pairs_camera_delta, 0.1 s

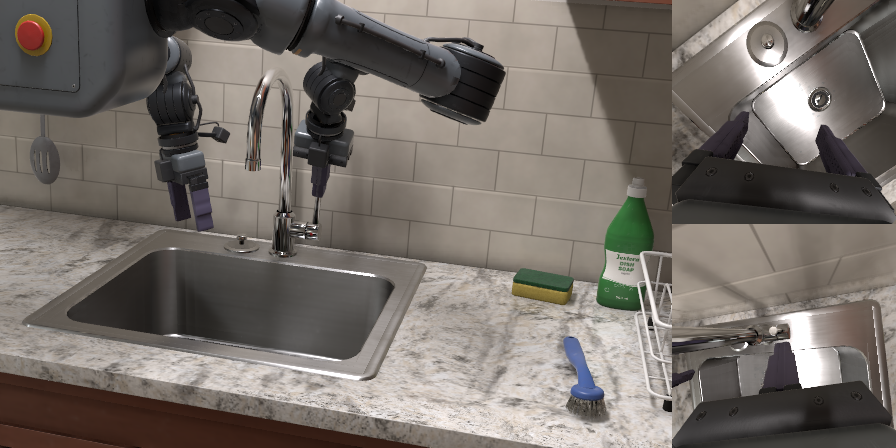R -30 -65 1630, -9 76 64, 97 22 -13, 0. L -254 -11 1621, 14 95 28, 51 18 -84, 94. Base. Camera 733, 5 -95 -29

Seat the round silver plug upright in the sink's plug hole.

R: position x=+14 y=+1 z=-34 rotation rx=+0.0 ry=+0.1 rz=+0.0 grip=+40 | L: position x=+27 y=-30 z=+22 rotation rx=+3.2 ry=+1.8 rz=-1.7 grip=-40 | base forward=+0 left=+0 turn_left=+0.0
